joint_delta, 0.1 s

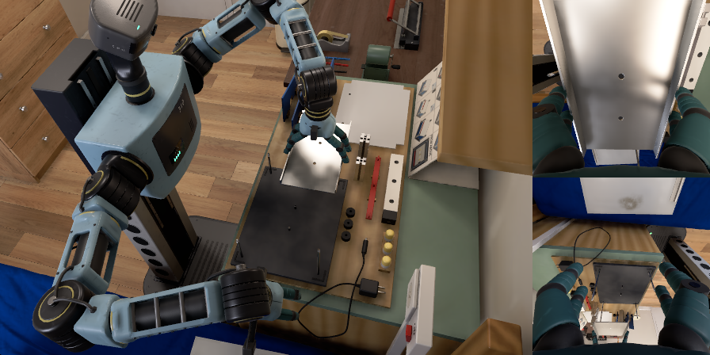R joints 120 75 -105 95 -63 98 19, 441 -348 1005, -3 32 -95, -100 -9 0, 100, tips 19 -58 131, 19 58 131, -19 58 131, -19 -58 131. L joints 125 24 -114 95 -59 81 62, 459 72 985, 0 1 -100, 100 0 0, 112, tips 19 75 125, 19 -76 125, -19 -76 125, -19 75 125. Torso joints 611. Base. Camera 588 -615 1793, -23 56 -79, 96 27 -9

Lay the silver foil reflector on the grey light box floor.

R500500500500500500500501t500500500i500500500m500500500r500500500 L495400530477527480574500t500486506i500520507m500520507r500481507 B500500500
